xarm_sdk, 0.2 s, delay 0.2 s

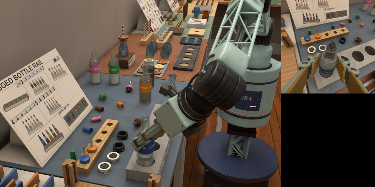R 950 -363 127, -33 -57 -75, -87 50 0, 53. Base. Camera 1703 -175 665, -87 -23 -44, -26 97 0
arm.set_servo_cartesian([950.1, -363.0, 127.0, -179.9, -41.6, -120.2])
arm.set_gripper_position(254)
base.move(0.0, 0.0, 0.0)

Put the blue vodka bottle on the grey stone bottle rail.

arm.set_servo_cartesian([950.2, -362.7, 116.4, -180.3, -42.0, -119.9])
arm.set_gripper_position(192)
base.move(-0.1, 0.0, 0.0)
